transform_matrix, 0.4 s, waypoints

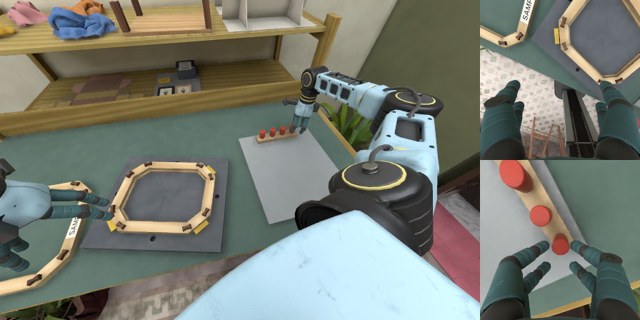R 408 -613 923, 0 0 -100, 59 -81 0, 30, tips 18 -23 131, 19 23 131, -19 23 131, -19 -23 131. L 385 145 1102, 0 0 -100, 0 -100 0, 112, tips 19 66 131, 19 -66 131, -19 -66 131, -19 66 131. Base. Head -39 52. Camera 112 -49 1428, 48 -39 -79, -62 -78 0
right matrix: 0.810 0.586 0.001 0.408 0.586 -0.810 -0.002 -0.613 -0.001 0.002 -1.000 0.923; gripper: 0.030; thumb: 0.018 -0.023 0.131; index: 0.019 0.023 0.131; middle: -0.019 0.023 0.131; ring: -0.019 -0.023 0.131
left matrix: 1.000 0.000 -0.001 0.385 0.000 -1.000 0.001 0.145 -0.001 -0.001 -1.000 1.102; gripper: 0.112; thumb: 0.019 0.066 0.131; index: 0.019 -0.066 0.131; middle: -0.019 -0.066 0.131; ring: -0.019 0.066 0.131
base: 0.000 0.000 0.000
head: -0.673 0.902

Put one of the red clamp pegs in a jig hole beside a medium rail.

right gripper: 0.007; thumb: 0.018 -0.017 0.131; index: 0.019 0.018 0.131; middle: -0.019 0.015 0.131; ring: -0.019 -0.015 0.131
